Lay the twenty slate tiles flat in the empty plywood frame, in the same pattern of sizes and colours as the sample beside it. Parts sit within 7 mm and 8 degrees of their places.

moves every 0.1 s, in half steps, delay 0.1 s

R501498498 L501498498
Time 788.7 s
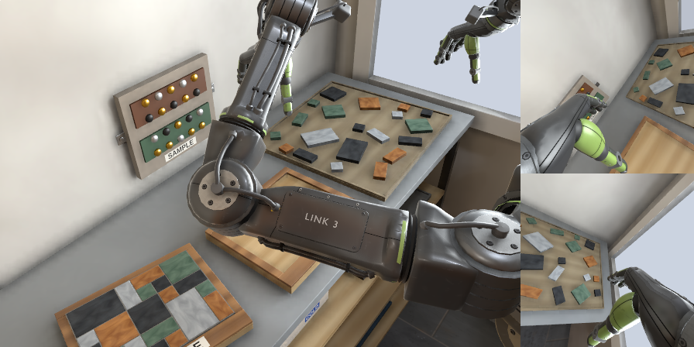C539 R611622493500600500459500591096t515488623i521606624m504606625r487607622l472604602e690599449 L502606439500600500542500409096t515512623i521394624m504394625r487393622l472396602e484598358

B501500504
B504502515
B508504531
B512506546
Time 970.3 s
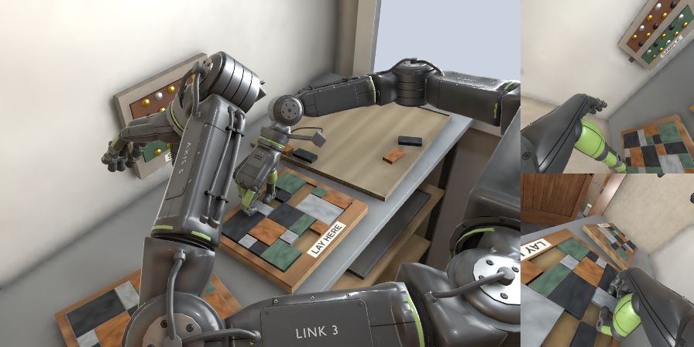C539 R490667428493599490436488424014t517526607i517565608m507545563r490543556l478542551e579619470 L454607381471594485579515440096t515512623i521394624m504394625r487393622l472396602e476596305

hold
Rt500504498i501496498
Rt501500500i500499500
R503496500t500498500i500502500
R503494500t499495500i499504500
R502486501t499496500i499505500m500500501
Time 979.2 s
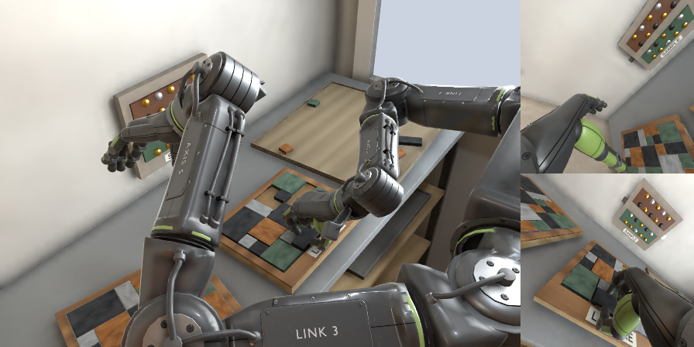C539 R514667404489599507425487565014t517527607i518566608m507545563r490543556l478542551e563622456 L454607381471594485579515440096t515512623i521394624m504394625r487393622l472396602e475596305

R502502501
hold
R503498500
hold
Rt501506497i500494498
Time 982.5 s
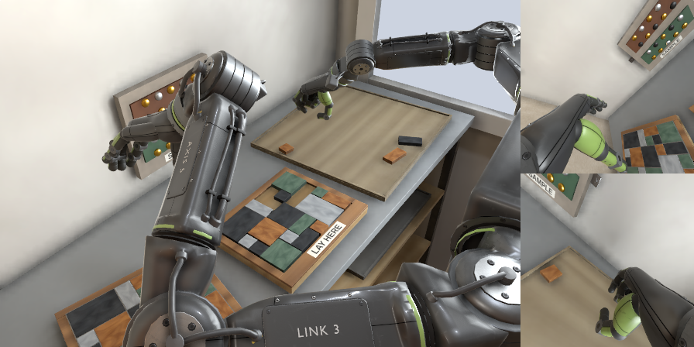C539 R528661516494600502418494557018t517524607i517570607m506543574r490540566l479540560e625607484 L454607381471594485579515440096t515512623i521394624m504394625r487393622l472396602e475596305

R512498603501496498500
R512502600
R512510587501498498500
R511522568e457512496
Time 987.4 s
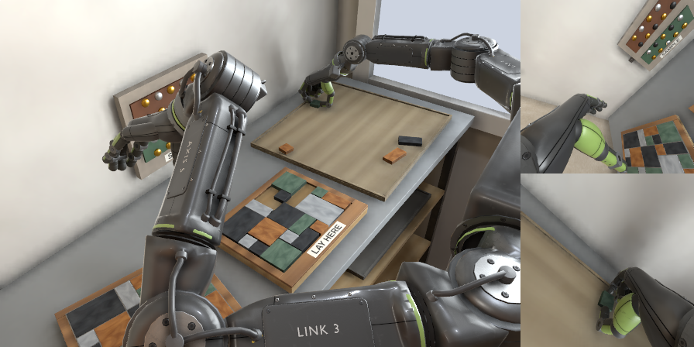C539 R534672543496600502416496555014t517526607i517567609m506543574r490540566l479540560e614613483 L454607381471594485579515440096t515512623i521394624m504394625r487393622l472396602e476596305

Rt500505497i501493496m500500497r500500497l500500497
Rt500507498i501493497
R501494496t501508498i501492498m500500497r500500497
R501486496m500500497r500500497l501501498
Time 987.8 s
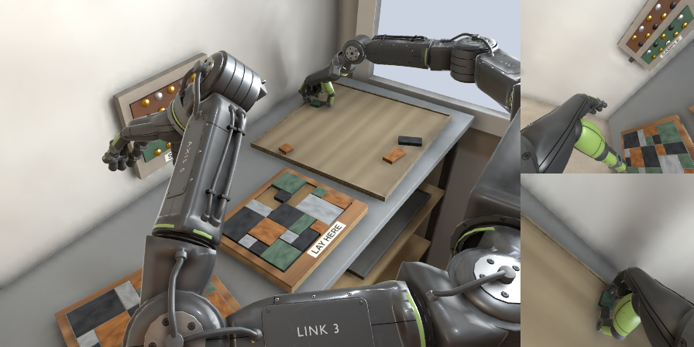C539 R534672543496600502416496555013t517526606i517566607m506543571r490540563l479540557e614613483 L454607381471594485579515440096t515512623i521394624m504394625r487393622l472396602e476596305

R501474496m500500497l501501498
R497462487500502500500m500500497r500500497l501501498
R493454474m500500497r500500497l500500498
R486458447498502499500e515470504
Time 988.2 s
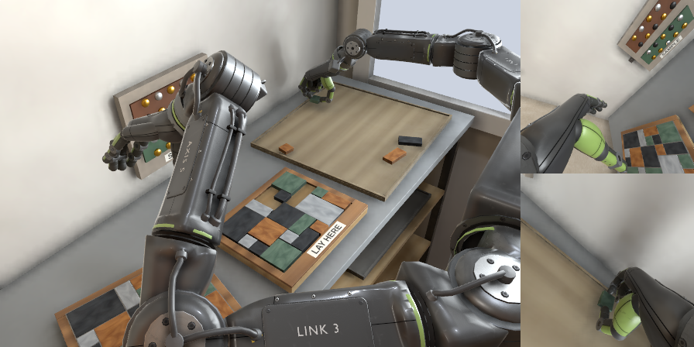C539 R533665540496600502417496555013t517527607i517566608m506544567r491540560l479541554e616610483 L454607381471594485579515440096t515512623i521394624m504394625r487393622l472396602e476596305

R478468423498502496500m500500497r499501497l500500498
R472482405497502495500
R469492398495504496500
R469496395497504497500m500501498r500501499l500501498
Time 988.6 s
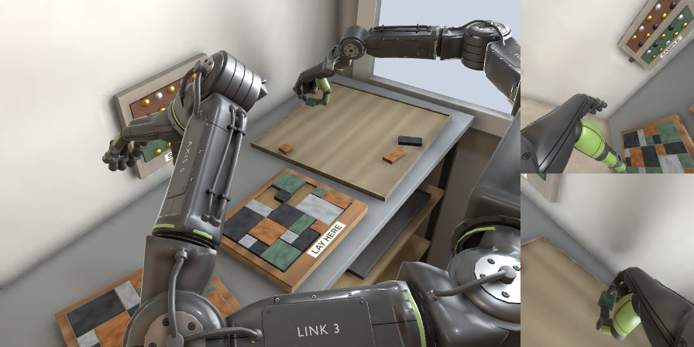C539 R527661522499600500418499557013t517527607i517566608m506544564r490541557l479541552e619606484 L454607381471594485579515440096t515512623i521394624m504394625r487393622l472396602e475596305

R469498395497504497500
R469498395495502496500e477490500
R469498395495502496500r500501499
R469498395498504496500
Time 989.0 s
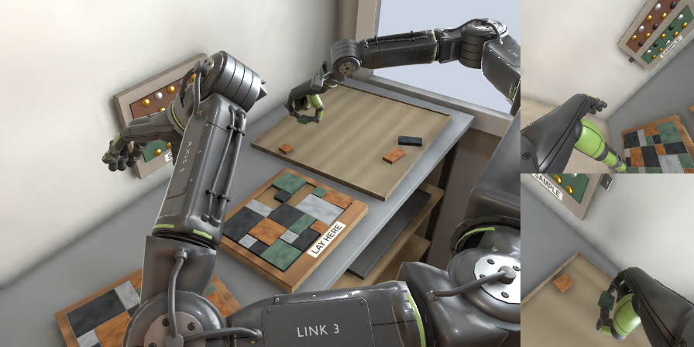C539 R520661500501600497419502559013t517527607i517566608m506545563r490542556l478542551e615604484 L454607381471594485579515440096t515512623i521394624m504394625r487393622l472396602e476596305

R469498395498504496500
R471498396495502496500
R471498396495502496500e444496490
R469498395497504497500e436492487
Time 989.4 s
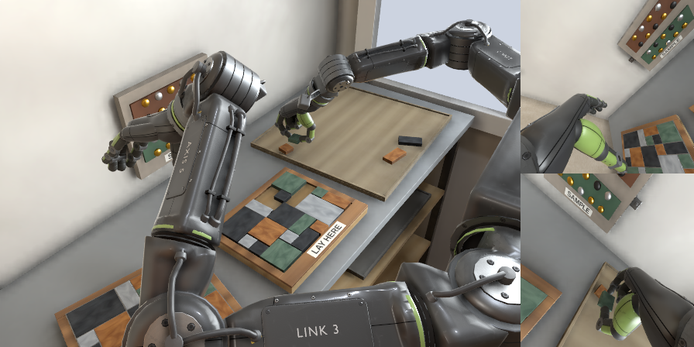C539 R513661477504600495421506561013t517527607i517566608m506545563r490542556l478542551e605604482 L454607381471594485579515440096t515512623i521394624m504394625r487393622l472396602e475596305

R469498395497504497500e433494481
R471498396497502495500e430500479
R469498398497502495500e427500472
R469498398497504497500e426500468
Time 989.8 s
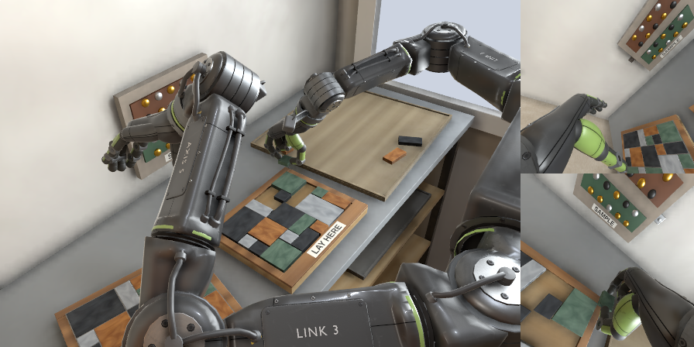C539 R506661455507600493423510562013t517527607i517566608m506545563r490542556l478542551e590603478 L454607381471594485579515440096t515512623i521394624m504394625r487393622l472396602e475596305

R473500400497504497500e428502465
R477500414497502497500e437502464
R481506428
R486510447498502499500
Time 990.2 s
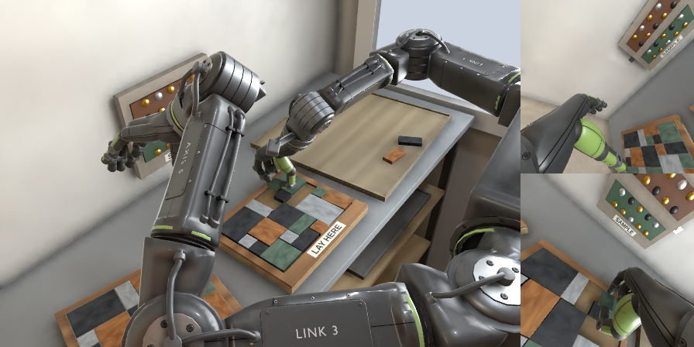C539 R500662436508599491424512564013t517527607i517566608m506545563r490542556l478542551e576604470 L454607381471594485579515440096t515512623i521394624m504394625r487393622l472396602e476596305

R492512465
R498508483
R501502496
hold
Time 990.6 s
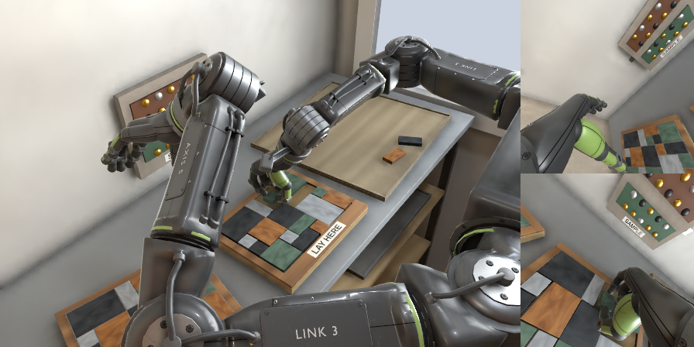C539 R498664431509599491425513564013t517527607i517566608m506545563r490542556l478542551e572605468 L454607381471594485579515440096t515512623i521394624m504394625r487393622l472396602e475596305

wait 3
R503498503
R505498504
hold
hold
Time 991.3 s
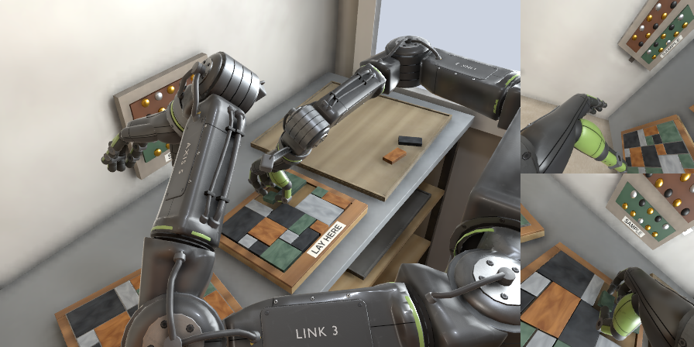C539 R498664432509599490425513564013t517527607i517566608m506545563r490542556l478542551e573605468 L454607381471594485579515440096t515512623i521394624m504394625r487393622l472396602e476596305

hold
R503504500
R503510500499502502500
R504512498
R506510499500502500500
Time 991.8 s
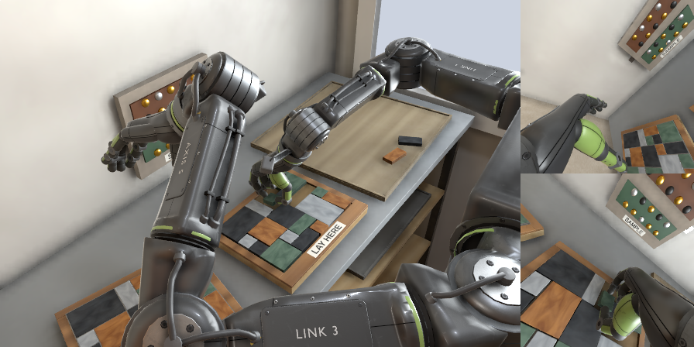C539 R498666432508599490425513565013t517527607i517566608m506545563r490542556l478542551e573607468 L454607381471594485579515440096t515512623i521394624m504394625r487393622l472396602e476596305

R504508498
R504506498
R504502498
hold
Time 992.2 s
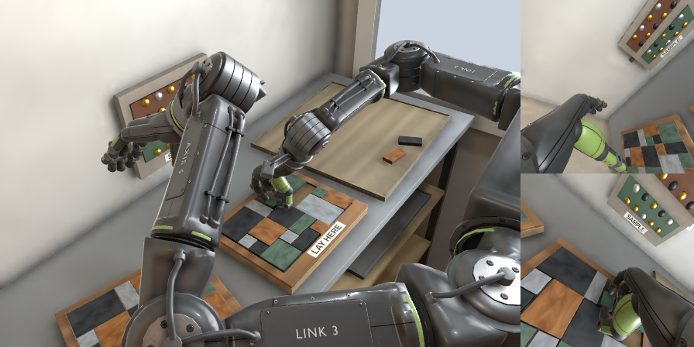C539 R499668431508599490425513565013t517527607i517566608m506545563r490542556l478542551e573608468 L454607381471594485579515440096t515512623i521394624m504394625r487393622l472396602e476596305

R503498500
hold
Rt500506497i501494497
Rt500502499i500498499
R503496500t500499500i500501500
Rt500496501i500503500
R502494501t499494500i499505500
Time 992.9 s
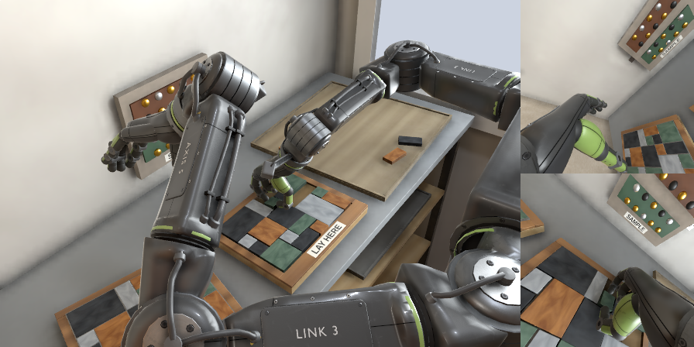C539 R499668431508599490425513565016t517526607i517568608m506545563r490542556l478542551e573607468 L454607381471594485579515440096t515512623i521394624m504394625r487393622l472396602e476596305

R502484501t499494500i499506500m500499505r500500503l500499504
R506476502t499498499i499504499m500498507r500499504l500499503
R521472512502508501500i500501499m500499509r500498507l501498506
R541476526502516501500m500500506r500500504l500499503e528480523
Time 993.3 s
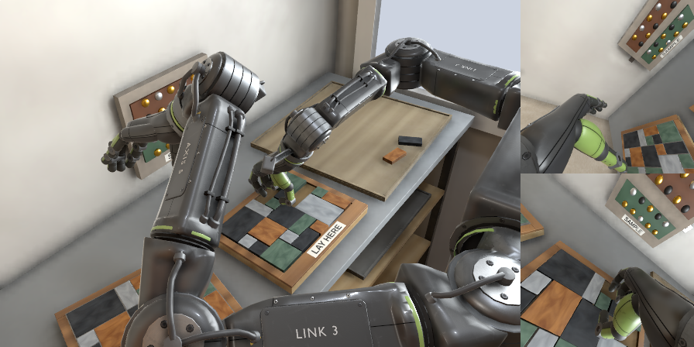C539 R500664432508599490427512567022t516521607i517573608m506543570r490541560l478540554e574606469 L454607381471594485579515440096t515512623i521394624m504394625r487393622l472396602e476596305

R564482542503522503500m500501504r500500504
R579490551503526503500r500500502l500500502
R588494556503528503500m500500502
R593498560503530503500m500500501r500500502
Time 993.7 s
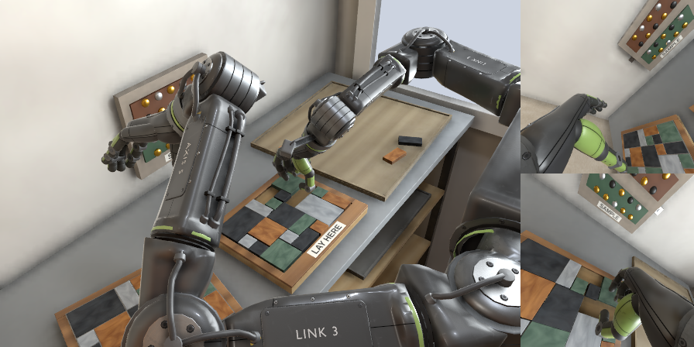C539 R516661442504600491440509580022t516521606i517572607m506544574r490541564l478540558e587604476 L454607381471594485579515440096t515512623i521394624m504394625r487393622l472396602e475596305

R595500561504530501500r500500502l500500502e579498533
R595500561504532501500e581494527
R593498560504532501500r500499501e585496522
R593498560504532501500e589500518
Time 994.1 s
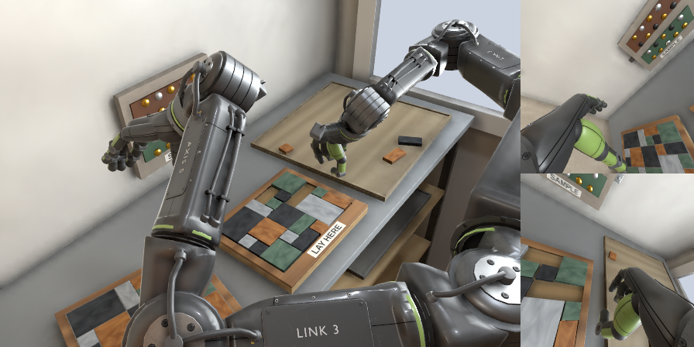C539 R536662455500600494461506592021t516521606i517572607m506543574r490541566l478539559e605603482 L454607381471594485579515440096t515512623i521394624m504394625r487393622l472396602e476596305

R593498560506530499500e591502512
R595498561506532499500e593504506
R594498558506532499500e594500502
R594498558506530499500
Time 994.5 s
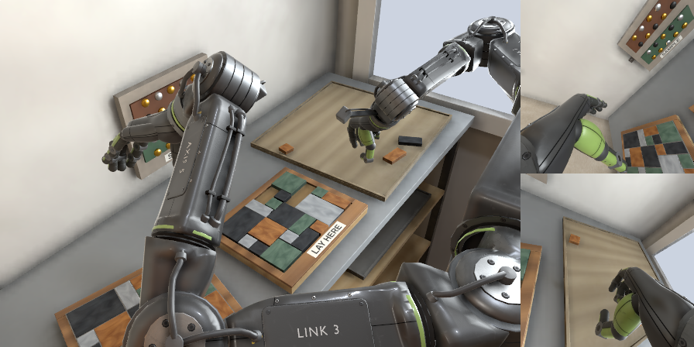C539 R556661468499600498483502599021t516521606i517572607m506543574r490540566l478540560e626604483 L454607381471594485579515440096t515512623i521394624m504394625r487393622l472396602e475596305

R591498559506530499500
R591500559504532498500
R588502556504530498500
R581504553506528499500
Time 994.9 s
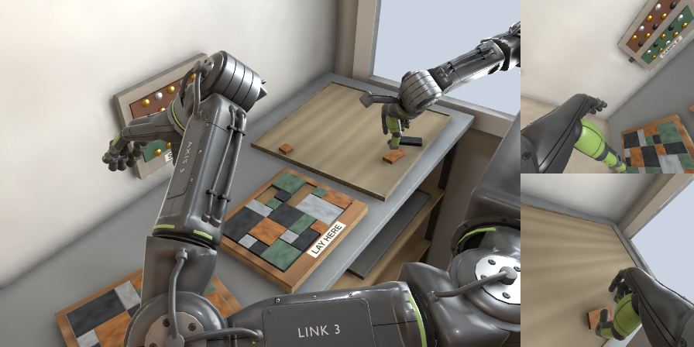C539 R576662481499600501506499600021t516521606i517572607m506543574r490540566l478540560e647604479 L454607381471594485579515440096t515512623i521394624m504394625r487393622l472396602e475596305

R569512545506524499500
R558522537504522498500
R538532523501516498500
R521536512503510500500
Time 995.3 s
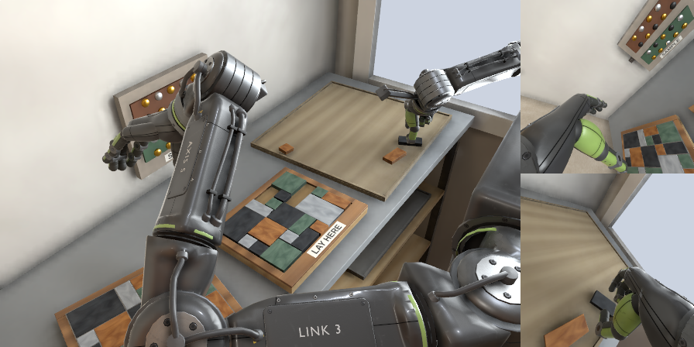C539 R589667489500600504522496598021t516521606i517572607m506543574r490540566l478540560e657605475 L454607381471594485579515440096t515512623i521394624m504394625r487393622l472396602e475596305

R510532503503506500500
R503524500
R501512498
hold
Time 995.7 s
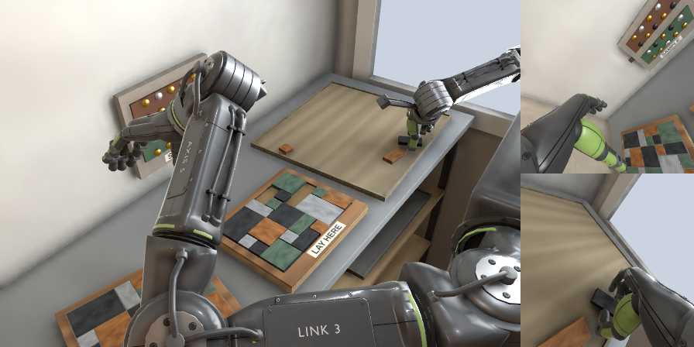C539 R590672490500600505524495597021t516521606i517572607m506543574r490540566l478540560e656606475 L454607381471594485579515440096t515512623i521394624m504394625r487393622l472396602e475596305

hold
hold
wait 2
R497496497
hold
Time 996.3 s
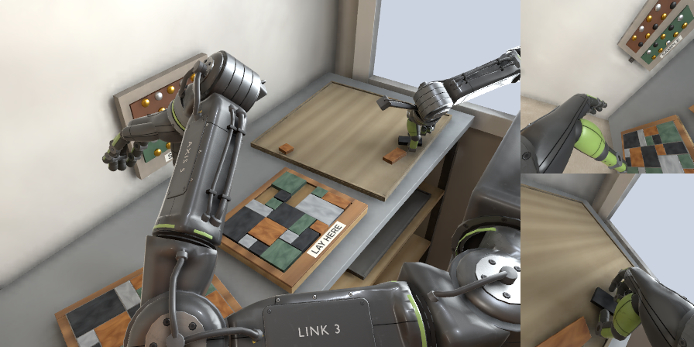C539 R590672490500600505524495597021t516521606i517572607m506543574r490540566l478540560e656606475 L454607381471594485579515440096t515512623i521394624m504394625r487393622l472396602e475596305

R500498497
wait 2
R501496496t501505500i501495500
hold
R501496496
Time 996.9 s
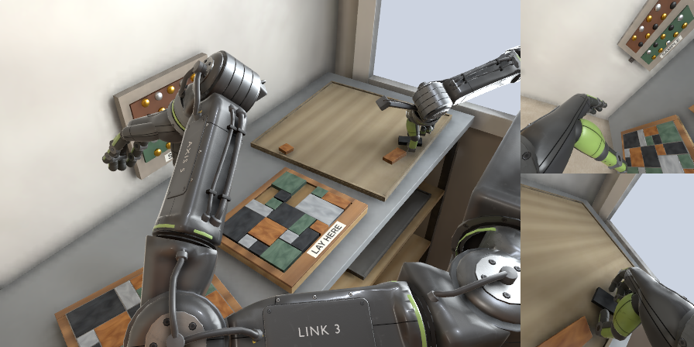C539 R590672489500600505524495597018t517523606i517570607m506543574r490540566l478540560e656606475 L454607381471594485579515440096t515512623i521394624m504394625r487393622l472396602e475596305

Ri500495500
Ri500498500
Rt500498500i500499500
Rt500502499i501497499m500500498r500500498l501500498
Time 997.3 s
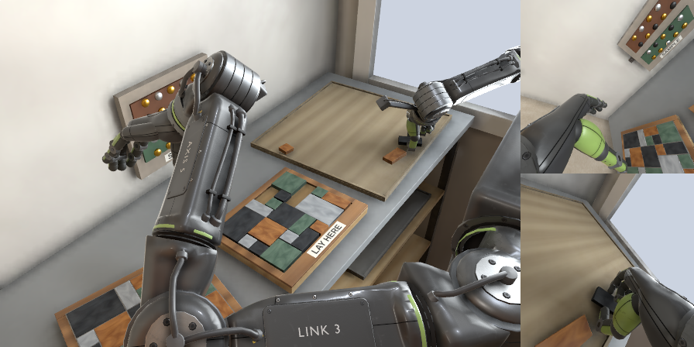C539 R590672489500600505524495597015t517525606i517567608m506543574r490540566l478540560e656606475 L454607381471594485579515440096t515512623i521394624m504394625r487393622l472396602e475596305

R501496498t500505498i501494497m500500497r500500497
R501486498t500507498m500500497l501500497
R500476497500498500500t501508497i501492497m500500497r500500497
R492464491500492500500m500500497r500500497l501500498
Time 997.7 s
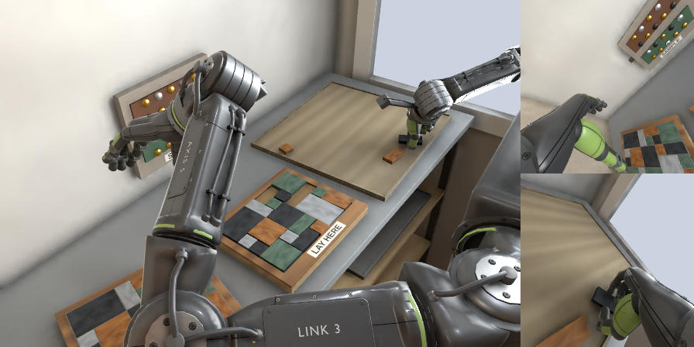C539 R589670489500600505524495597013t517526606i518566607m506543571r490540563l479540557e656606475 L454607381471594485579515440096t515512623i521394624m504394625r487393622l472396602e475596305

R481456485500484500500m500500497l500500498
R461460471500476500500m500500497r500500497l500500498
R442472458500472500500t500507497m500500497l500500498e454492522
R425482447499468502500e432490530
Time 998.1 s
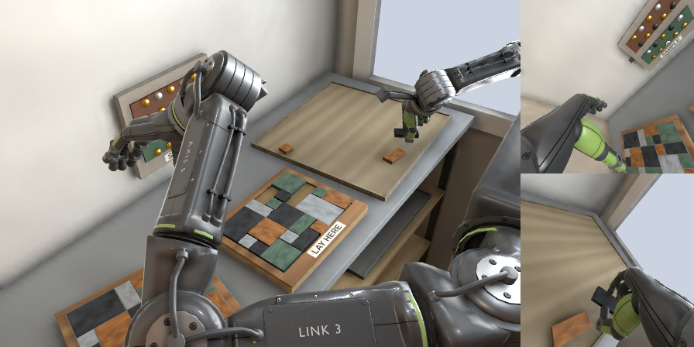C539 R581662484499600505508495600013t518527606i517566608m506544567r491540560l479540554e652605477 L454607381471594485579515440096t515512623i521394624m504394625r487393622l472396602e475596305

R417490440499466502500m500500497r500501497l500501498
R417496440500464500500
R417496440500464500500
R417498440500464500500m500501498r499501499l500501499
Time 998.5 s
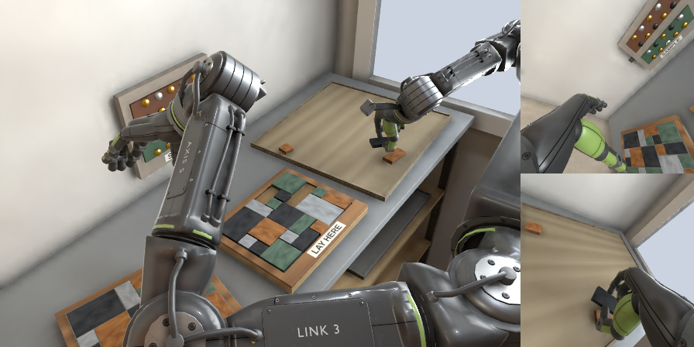C539 R563661472498600504482496598013t518527607i517566608m506544564r491541557l479541552e634604483 L454607381471594485579515440096t515512623i521394624m504394625r487393622l472396602e475596305

R417498440499464502500
R417498440499464502500e415496503
R417498440499464502500r500502499l500501499e414490498
R417498440499464502500
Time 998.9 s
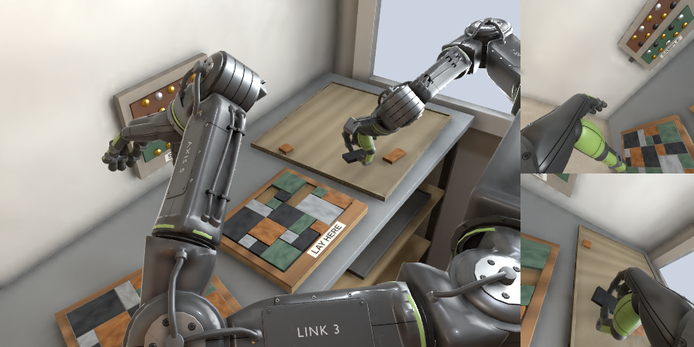C539 R544662459497600503456496590014t518527607i517566608m506545563r490542557l478542552e615604484 L454607381471594485579515440096t515512623i521394624m504394625r487393622l472396602e475596305

R417498440500464500500
R420498443500464500500
R423498445499466502500
R434502451499470502500e444502483
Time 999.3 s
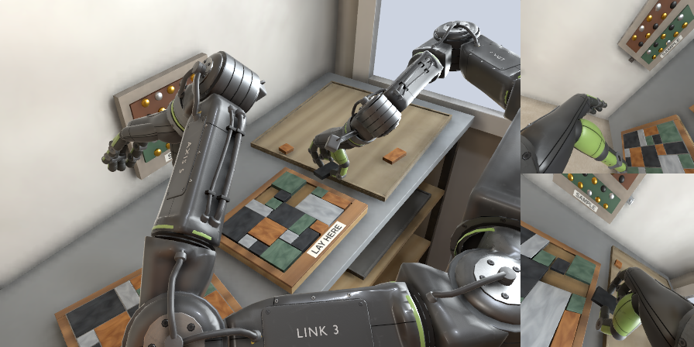C539 R526662447497600502434497575014t518527607i517566608m506545563r490543556l478542551e598604481 L454607381471594485579515440096t515512623i521394624m504394625r487393622l472396602e475596305

R446506459499476502500e451498484
R461512471499482502500
R475514483499490502500
R489508491500496503500
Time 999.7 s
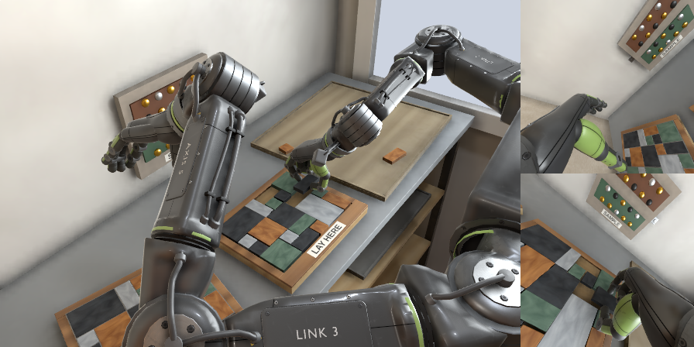C539 R516664441497600501424497565014t518527607i517566608m506545563r490543556l478542551e590605478 L454607381471594485579515440096t515512623i521394624m504394625r487393622l472396602e475596305

hold
hold
R503498500500500500500
hold
R504500501500498500500
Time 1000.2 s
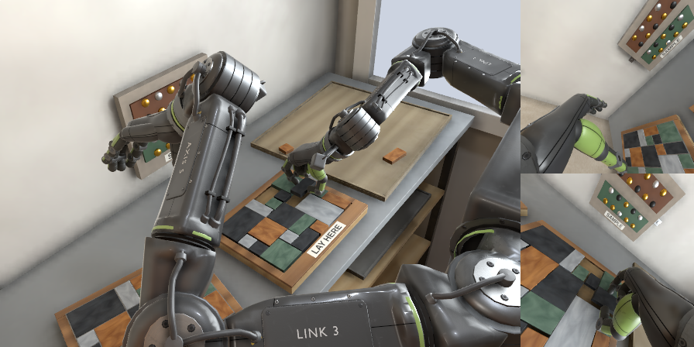C539 R516665440496600501424497565014t518527607i517566608m506545563r490543556l478542551e590606478 L454607381471594485579515440096t515512623i521394624m504394625r487393622l472396602e476596305

R506504502
R506506502500498500500
R504506501
R504504501
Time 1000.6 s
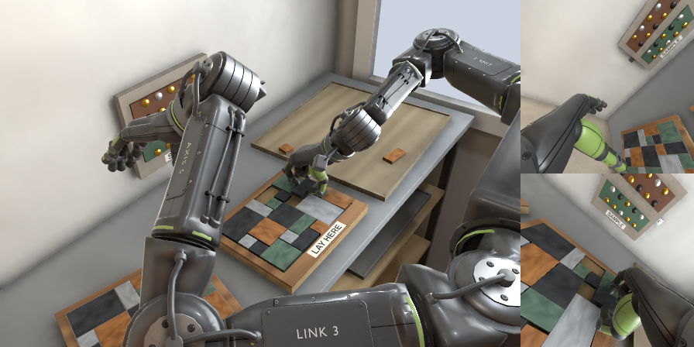C539 R516666440496600501423497564014t518527607i517566608m506545563r490543556l478542551e591606478 L454607381471594485579515440096t515512623i521394624m504394625r487393622l472396602e476596305

R504502501
hold
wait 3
R502498501
R503500503
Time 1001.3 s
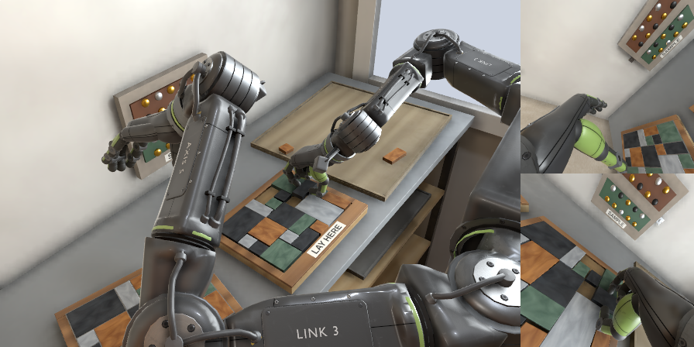C539 R517667441496600501423497564014t518527607i517566608m506545563r490543556l478542551e591607478 L454607381471594485579515440096t515512623i521394624m504394625r487393622l472396602e476596305

hold
hold
Rt499507497
hold
Rt499505498i501493498
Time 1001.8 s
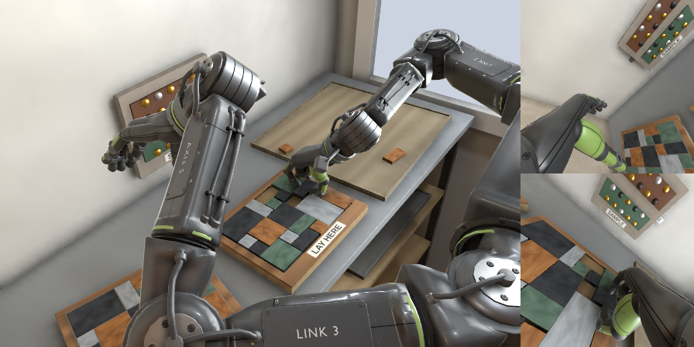C539 R517667441496600501423497564014t517527607i517566608m506545563r490543556l478542551e591607478 L454607381471594485579515440096t515512623i521394624m504394625r487393622l472396602e476596305

R503496500t500502499i500498499
Rt501499500i500501500
R503494500t501496500i500503500
Rt500494501i499505499
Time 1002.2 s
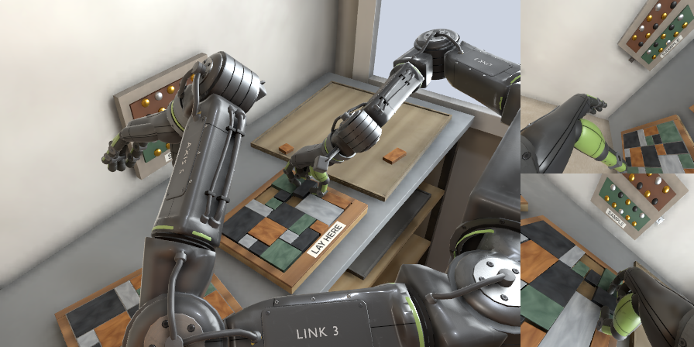C539 R517667441496600501423497564014t517526607i517567608m506545563r490543556l478542551e591607478 L454607381471594485579515440096t515512623i521394624m504394625r487393622l472396602e476596305

R501486498t499496500i499505500m500499503r500499502l500499502
R504478501m500499507r500499504
R520476511501502498500i500501500m500498507r500497505l501498505
R541480523501504498500m500499507r500499506l501497504
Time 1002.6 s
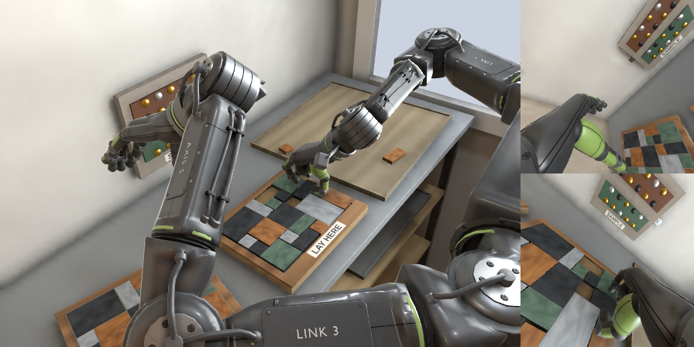C539 R518664441497600501423497564021t517522607i517572608m506543567r490542559l478541553e593605479 L454607381471594485579515440096t515512623i521394624m504394625r487393622l472396602e476596305

R560486534500506500500m500500505l501498505e565488522
R576492543499506502500m500501504r500500504l500499504e585492522
R586494549500506500500e602496521
R592498552500508500500r500500502e612500514
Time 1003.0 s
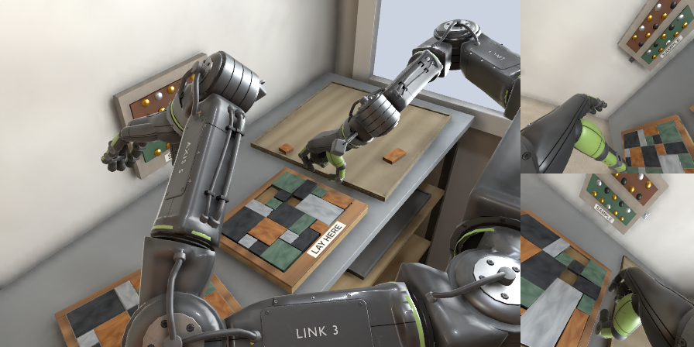C539 R531662449496600501426497567021t516522607i517572607m506543573r490541564l479539558e611603483 L454607381471594485579515440096t515512623i521394624m504394625r487393622l472396602e475596305

R592498554502508501500r500500501e620500505
R592500554501508498500e625502496
R591498553501508498500e629502484
R592498552500508500500e630502469
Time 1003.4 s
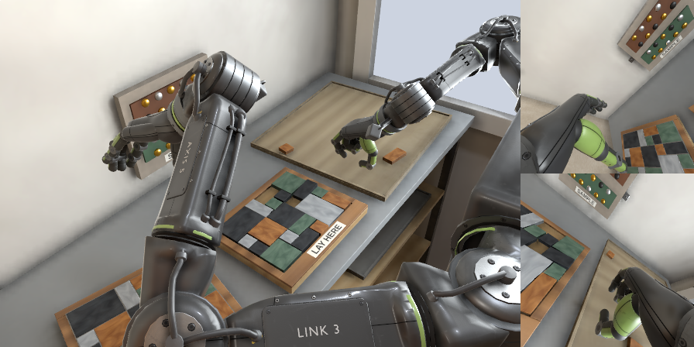C539 R551662460497600502430496571021t516522607i517572607m506544574r490540566l478539559e638604482 L454607381471594485579515440096t515512623i521394624m504394625r487393622l472396602e476596305

R586502549500508500500
R579508546500506500500
R567516539500506500500
R553522530502506501500
